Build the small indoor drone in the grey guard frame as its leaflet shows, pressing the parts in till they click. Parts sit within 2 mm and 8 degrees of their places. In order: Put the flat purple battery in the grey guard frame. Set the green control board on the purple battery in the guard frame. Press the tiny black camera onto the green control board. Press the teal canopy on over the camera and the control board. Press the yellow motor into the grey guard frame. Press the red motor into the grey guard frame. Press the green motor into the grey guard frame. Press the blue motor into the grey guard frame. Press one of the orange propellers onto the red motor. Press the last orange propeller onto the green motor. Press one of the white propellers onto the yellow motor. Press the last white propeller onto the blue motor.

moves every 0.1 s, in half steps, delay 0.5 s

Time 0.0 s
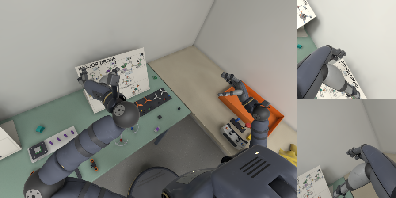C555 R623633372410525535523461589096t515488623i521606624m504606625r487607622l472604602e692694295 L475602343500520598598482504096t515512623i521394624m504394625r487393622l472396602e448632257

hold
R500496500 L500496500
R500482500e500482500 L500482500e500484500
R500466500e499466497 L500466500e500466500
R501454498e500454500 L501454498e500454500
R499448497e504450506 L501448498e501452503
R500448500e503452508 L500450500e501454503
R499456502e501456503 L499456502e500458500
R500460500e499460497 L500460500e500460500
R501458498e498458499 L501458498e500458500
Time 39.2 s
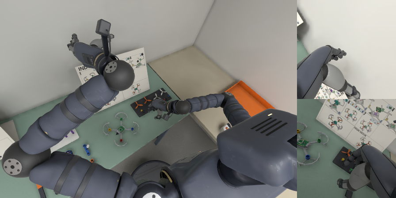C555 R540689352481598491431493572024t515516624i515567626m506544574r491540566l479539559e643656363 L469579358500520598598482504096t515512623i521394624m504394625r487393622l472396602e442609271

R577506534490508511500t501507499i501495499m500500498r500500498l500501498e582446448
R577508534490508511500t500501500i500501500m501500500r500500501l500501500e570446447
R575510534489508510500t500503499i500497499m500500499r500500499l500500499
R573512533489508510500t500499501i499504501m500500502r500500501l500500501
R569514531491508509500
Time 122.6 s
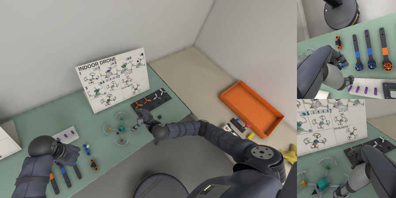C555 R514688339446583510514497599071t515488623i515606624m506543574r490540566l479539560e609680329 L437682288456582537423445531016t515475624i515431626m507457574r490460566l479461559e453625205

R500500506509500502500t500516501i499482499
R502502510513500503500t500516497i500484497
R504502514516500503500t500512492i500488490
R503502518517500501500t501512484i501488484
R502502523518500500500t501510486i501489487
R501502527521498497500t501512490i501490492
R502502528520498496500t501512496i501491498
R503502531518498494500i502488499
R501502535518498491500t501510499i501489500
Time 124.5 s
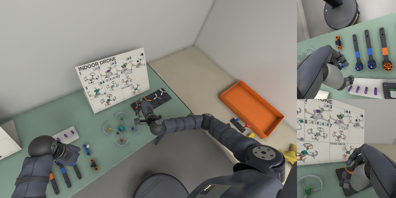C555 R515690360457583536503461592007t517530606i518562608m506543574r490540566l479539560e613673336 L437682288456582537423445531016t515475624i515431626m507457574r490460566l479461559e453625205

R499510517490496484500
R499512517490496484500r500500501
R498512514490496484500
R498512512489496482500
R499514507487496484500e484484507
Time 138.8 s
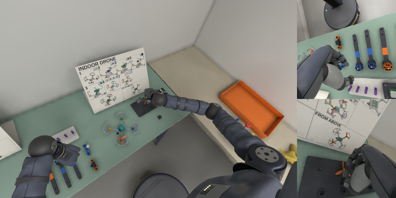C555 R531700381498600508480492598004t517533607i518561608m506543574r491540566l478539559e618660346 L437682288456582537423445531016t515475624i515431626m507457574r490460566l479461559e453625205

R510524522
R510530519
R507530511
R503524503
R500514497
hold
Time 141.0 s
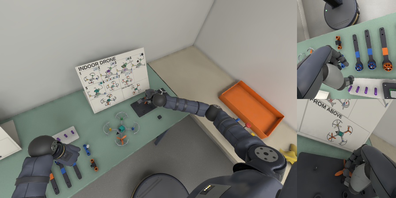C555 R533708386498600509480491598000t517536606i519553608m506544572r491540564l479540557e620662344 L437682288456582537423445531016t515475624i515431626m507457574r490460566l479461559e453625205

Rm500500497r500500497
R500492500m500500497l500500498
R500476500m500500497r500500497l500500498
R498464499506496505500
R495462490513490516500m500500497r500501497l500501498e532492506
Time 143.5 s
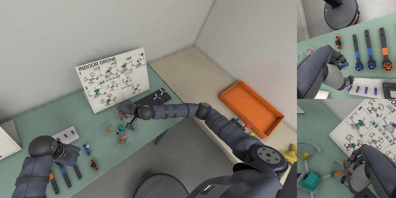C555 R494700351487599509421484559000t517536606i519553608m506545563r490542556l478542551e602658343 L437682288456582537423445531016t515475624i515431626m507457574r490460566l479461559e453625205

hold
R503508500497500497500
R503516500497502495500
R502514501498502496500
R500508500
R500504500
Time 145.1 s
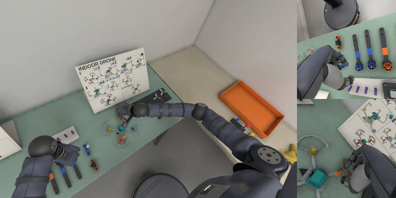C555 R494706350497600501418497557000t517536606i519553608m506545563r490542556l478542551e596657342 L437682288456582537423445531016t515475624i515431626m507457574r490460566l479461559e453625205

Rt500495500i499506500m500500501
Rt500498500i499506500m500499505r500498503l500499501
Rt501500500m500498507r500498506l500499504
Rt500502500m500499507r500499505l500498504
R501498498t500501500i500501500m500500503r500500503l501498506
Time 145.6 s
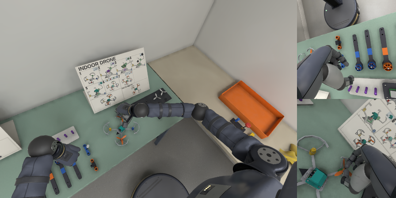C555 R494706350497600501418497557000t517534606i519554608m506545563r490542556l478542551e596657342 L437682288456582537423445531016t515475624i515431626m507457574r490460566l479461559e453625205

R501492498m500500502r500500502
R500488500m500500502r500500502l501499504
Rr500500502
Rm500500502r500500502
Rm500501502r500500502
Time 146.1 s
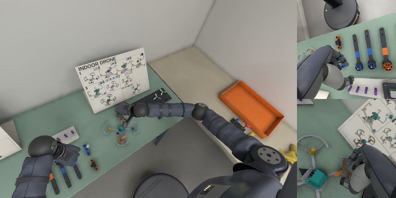C555 R494706350497600501418497557004t518533606i518560608m506543570r490540561l478540554e596657342 L437682288456582537423445531016t515475624i515431626m507457574r490460566l479461559e453625205

Rr500500502
Rt500505500i501495500l500500501
R503502500
Ri500495500
R501502498i500495500
Ri500495500
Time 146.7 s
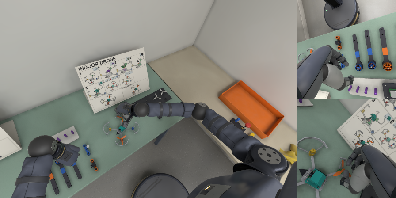C555 R494704350497600501418497557004t517533606i518561608m507543573r490540565l479539559e596657342 L437682288456582537423445531016t515475624i515431626m507457574r490460566l479461559e453625205

Rt500501500
R500502500t500503500
R500506500t500504500
R500510500t500504500i500499499
R502510501t500501499i500497498l501500499
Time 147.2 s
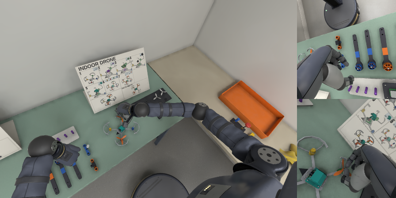C555 R494705350497600501418497557000t518538606i519553608m507544574r490540566l478539560e597657342 L437682288456582537423445531016t515475624i515431626m507457574r490460566l479461559e453625205

R502512501t501503498i501495498m500500498r500500498l501500498
R502516501t501505496i501493496m500500497r500500497l501500497
R502520501498500499500t501507496i501492496m500500497
R503524500m500500497r500500497l501500497
R503526500m500500497r500500497
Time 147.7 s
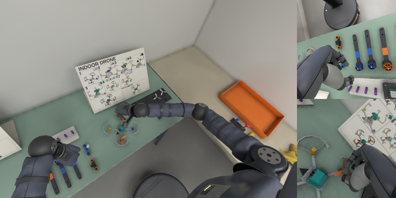C555 R494706350496600501418497557000t517540607i519552608m507544574r490540566l478539560e597657342 L437682288456582537423445531016t515475624i515431626m507457574r490460566l479461559e453625205

R503530500i498495498m500500497l501500498
R503532500m500500497r500500497l500500498
Rm500500497l500500498
Rm500500497r500501497l500500498
Rm500500497l500501498
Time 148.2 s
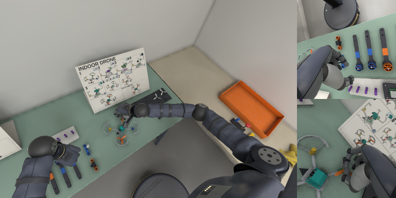C555 R494706350495600501418496557000t517540604i523549606m507544570r490540562l479539556e597658342 L438682288456582537423445531016t515475624i515431626m507457574r490460566l479461559e453625205

Rm500500497r500501498
R503520500t501506499i497497499m500500499r500500499e500498500
R503506500t501501501i497501501m500500504r500500502l500500502
R503482500t501495502i496509502m500501507r500499506l500499503
R502454501t501492502i497511501m500501508l500499507
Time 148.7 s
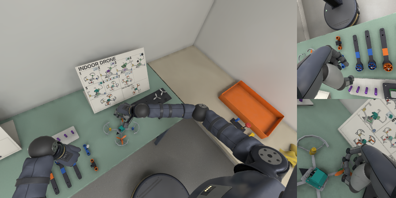C555 R494707350495600501418495557000t517540604i523549605m507544565r490540558l479539553e597658341 L438682288456582537423445531016t515475624i515431626m507457574r490460566l479461559e453625205

R518442513500496500500i498509501m499500506
R549458532502488501500m499499504r500500502
R572478551502482501500r500500502
R583490560500480503500r500500502e590480530
R584496561500478503500
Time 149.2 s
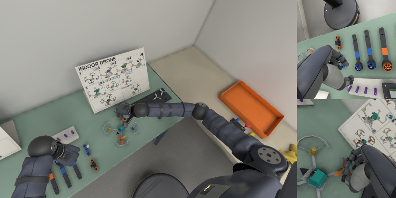C555 R494704350497600500418497557000t518538605i520554607m507544569r490540561l478539554e597657342 L437683288456582537423445531016t515475624i515431626m507457574r490460566l479461559e453625205

R583498560500478503500r500501501
R581500559500478500500
R581500559502480501500
R583502560502480501500
R584506558502478501500
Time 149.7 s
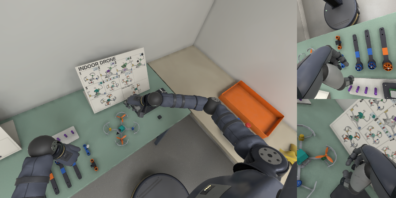C555 R510696361495600501411495546004t517533606i518561608m506543574r490540565l478539559e612651349 L437682288456582537423445531016t515475624i515431626m507457574r490460566l479461559e453625205

R581508559500478503500
R578512556500480503500
R572514551502482501500
R560516543502484501500
R545520533502486501500
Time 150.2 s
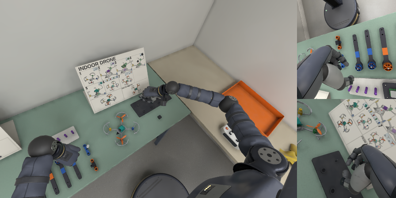C555 R532696377494600501404494527004t517533606i518561608m506543574r490540566l478539559e634647351 L437682288456582537423445531016t515475624i515431626m507457574r490460566l479461559e453625205

R530522520501490498500
R515518510501494498500e499500502
R505508504
hold
R501500498
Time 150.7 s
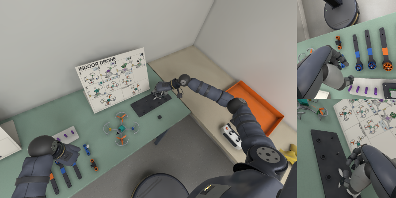C555 R552700392491600500401491510004t517533606i518561608m506543574r490540566l478539559e646647348 L437682288456582537423445531016t515475624i515431626m507457574r490460566l479461559e453625205

hold
R496504505
R488512511
R484520515
R484528515
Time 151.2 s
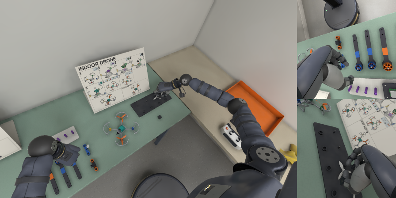C555 R554702393491600501401491507004t517533606i518561608m506543574r490540566l478539559e646647348 L437682288456582537423445531016t515475624i515431626m507457574r490460566l479461559e453625205

R488532511
R493528505
R499518502
R503514500
Ri499502502
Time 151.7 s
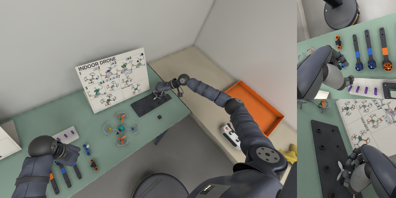C555 R552706395491600501401491507004t517533606i518561608m506543574r490540566l478539559e643649349 L437682288456582537423445531016t515475624i515431626m507457574r490460566l479461559e453625205

Ri499503503
Ri498503503
R503506500i498504504
R503494500
R507482495i498504504
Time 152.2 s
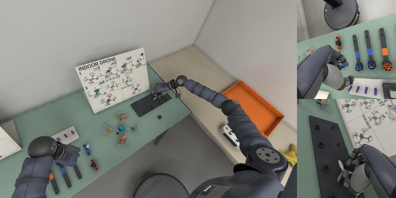C555 R550709396490600501401490507004t517533606i519559606m506543574r490540566l478539559e639651349 L437682288456582537423445531016t515475624i515431626m507457574r490460566l479461559e453625205

R512472489
R516470485i500499499
R517476483
R512486486i501498498
R505496494
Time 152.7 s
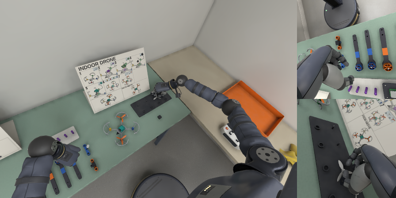C555 R551708396491600501401491507005t517533606i517563609m506543574r490540566l478539559e641650349 L437682288456582537423445531016t515475624i515431626m507457574r490460566l479461559e453625205

Ri500499499
R500500500
hold
R500498500500504500500
R499498502498514499500
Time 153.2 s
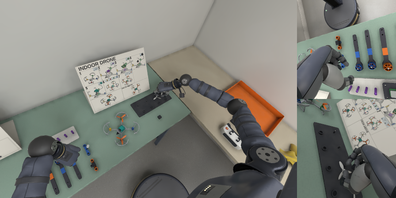C555 R554703393491600501401491507005t517533606i518562608m506543574r490540566l478539559e646648348 L437682288456582537423445531016t515475624i515431626m507457574r490460566l479461559e453625205

R497500500498526499500
R494500500498534499500e513486500
R494500500498536499500
R496498499501538498500
R496498499501538498500
R494500500498538499500
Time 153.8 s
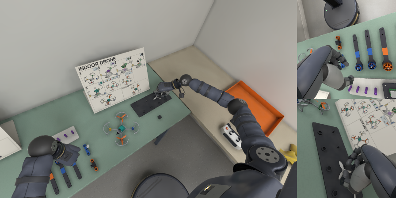C555 R554703393492600501401492511005t517533606i518562608m506543574r490540566l478539559e647648348 L437682288456582537423445531016t515475624i515431626m507457574r490460566l479461559e453625205

R494500500498538499500
R494500500500538500500
R494500500500538500500
R496500499498538499500
R496500499500538497500
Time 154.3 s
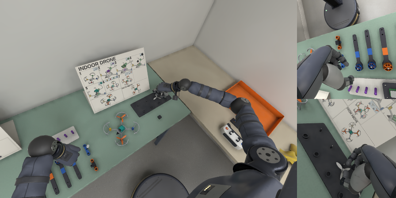C555 R553702393494600503410493543005t517533606i518562608m506543574r490540566l478539559e649645348 L437682288456582537423445531016t515475624i515431626m507457574r490460566l479461559e453625205

R494500500501540498500
R494500500500538500500
R494500500500538500500
R496500502501538498500e471508504
R496500499501538498500
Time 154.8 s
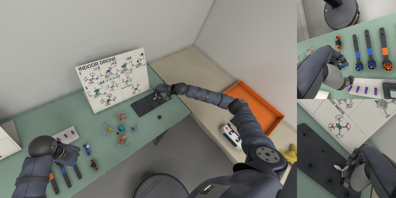C555 R551702393496600504431494572005t517533606i518562608m506543574r490540566l478539559e647648348 L437682288456582537423445531016t515475624i515431626m507457574r490460566l479461559e453625205

R494500500503538500500
R494500500503538500500
R496500499501538498500
R496500499501538498500
R494500500502536501500
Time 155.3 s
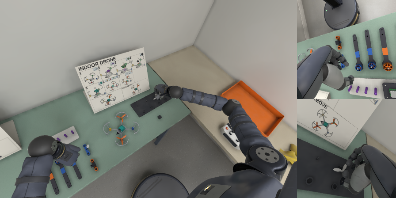C555 R550703393498600505461494592005t517533606i518562608m506543574r490540566l478539559e640651349 L437682288456582537423445531016t515475624i515431626m507457574r490460566l479461559e453625205

R494500500502536501500
R497500500503534500500
R497500500503528500500e467500498
R497500500501518498500
hold
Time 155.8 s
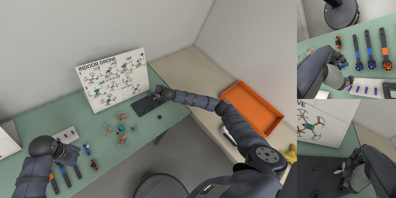C555 R549703394501600507496493600005t517533606i518562608m506543574r490540566l478539559e630655348 L437682288456582537423445531016t515475624i515431626m507457574r490460566l479461559e453625205

hold
hold
R509506505
R517514511
R521526513
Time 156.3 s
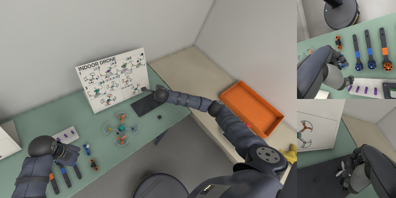C555 R548703394502600509523491597005t517533606i518562608m506543574r490540566l478539559e621656348 L437682288456582537423445531016t515475624i515431626m507457574r490460566l479461559e453625205

R519532511
R512530508
R503522503
R498514499
hold
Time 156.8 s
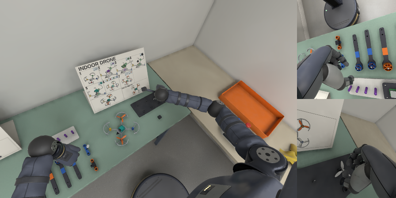C555 R550704395503600509524491597005t517533606i518562608m506543574r490540566l478539559e622656348 L437682288456582537423445531016t515475624i515431626m507457574r490460566l479461559e453625205

hold
hold
Rt500504500i501495500
hold
Rt500504500i501495500
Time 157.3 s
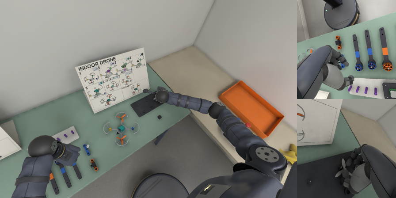C555 R552711396503600508524491597005t517533606i518562608m506543574r490540566l478539559e623659346 L437682288456582537423445531016t515475624i515431626m507457574r490460566l479461559e453625205

Ri500495500
Ri500495500
Rt500497500i500495500
Rt500499499i500498499
Rt501502498i501497498m500500498r500500498l501500498
Rt501505498i501496497m501500497r500500497
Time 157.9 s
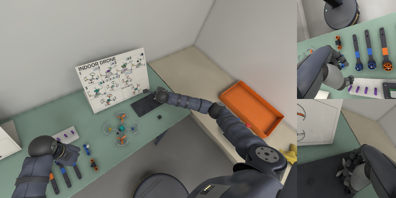C555 R552711396503600509524491597000t518536606i519557608m506543574r490540566l478539559e623659346 L437682288456582537423445531016t515475624i515431626m507457574r490460566l479461559e453625205

Rl501500497
Rt500505498m500500497r500500497
Rm500500497r500500497l501500498
Rm500500497l501500498
R500492500500500503500m500500497r500500497l500500498
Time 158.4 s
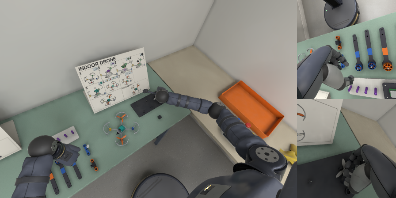C555 R552711396503600509524491597000t518536606i519553608m506543573r490540565l479539558e623659346 L437682288456582537423445531016t515475624i515431626m507457574r490460566l479461559e453625205

R500476500
R498462496505496507500m500500497r500500497l500500498
R490454487513488516500
R481458473517480523500e543492502
R469462463520478522500m500501498r499501499l500501499
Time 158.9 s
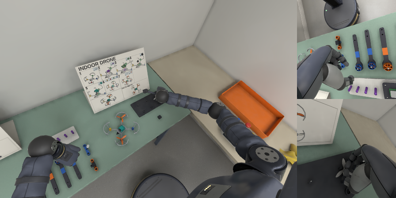C555 R552711396502600509524491597000t518536606i519553608m507543568r490540561l480539555e623659346 L437682288456582537423445531016t515475624i515431626m507457574r490460566l479461559e453625205

R458468457520476520500
R449476452519474518500
R443482444520474517500m500501499r500501499l500501499
R438484440522472514500e488512495
R434488436521470510500e480512496
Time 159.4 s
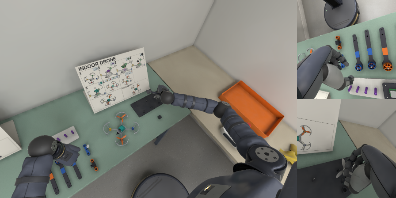C555 R548700393488598518515484598000t517536606i519553608m507543565r491540558l479539553e630657347 L437682288456582537423445531016t515475624i515431626m507457574r490460566l479461559e453625205

R428490433519470506500r500502499l500501499e468514494
R423494430517470501500e458514493
R421496430515468497500e450510494
R421498430513468490500e441504495
R421498430509468487500e433498495
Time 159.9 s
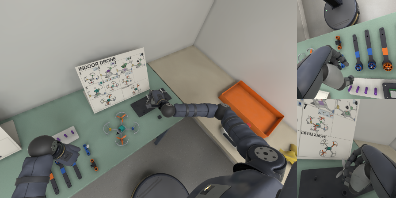C555 R533694379468590531494466594000t517536606i519553608m507545563r490541557l478541551e631660346 L437682288456582537423445531016t515475624i515431626m507457574r490460566l479461559e453625205

R421502433504470483500e430492496
R424504435501470480500e427488493
R428506439497472476500e428482492
R433508443494472474500e428480489
R436510448492474475500e432478487
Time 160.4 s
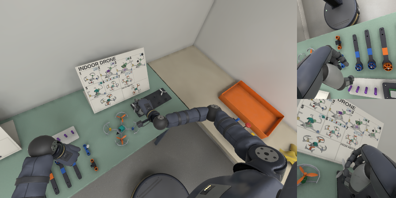C555 R511693360461586533467454582000t517536606i519553608m507545563r490543556l478542551e619662344 L437682288456582537423445531016t515475624i515431626m507457574r490460566l479461559e453625205

R441514452489476475500e435476484
R445518456485476474500
R451522461485478474500
R464524472485482477500
R477524483486488483500
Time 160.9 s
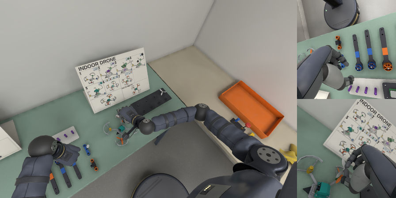C555 R490695341475595521435468569000t517536606i519553608m507545563r490543556l478542551e595658341 L437682288456582537423445531016t515475624i515431626m507457574r490460566l479461559e453625205

R490518494491492489500
hold
R502500501498500499500
hold
hold
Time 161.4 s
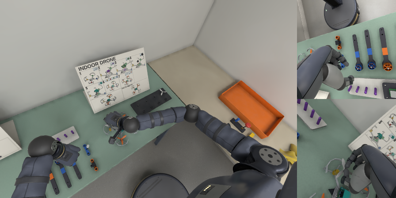C555 R480701332493600506420491559000t517536606i519553608m507545563r490543556l478542551e583653336 L437682288456582537423445531016t515475624i515431626m507457574r490460566l479461559e453625205

R500502500500504500500
R502506501497508500500
R500508500497508500500
R500508500
R500508500500502500500
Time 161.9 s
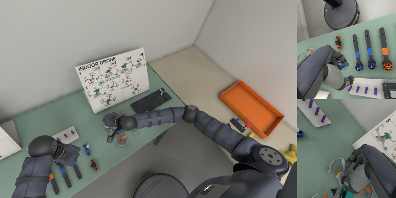C555 R479702332496600503418496557000t517536606i519553608m507545563r490543556l478542551e580653335 L437682288456582537423445531016t515475624i515431626m507457574r490460566l479461559e453625205

R500506500
R500504500
R500504500
R502506501
R500506500
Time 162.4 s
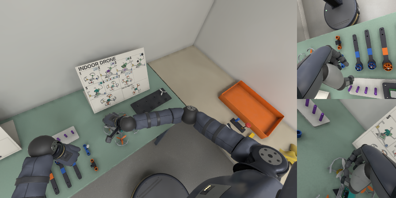C555 R479704332497600501421496561000t517536606i519553608m507545563r490543556l478542551e580654334 L437682288456582537423445531016t515475624i515431626m507457574r490460566l479461559e453625205

hold
hold
hold
Rt500503499i500498499
Rt500499500i500499500
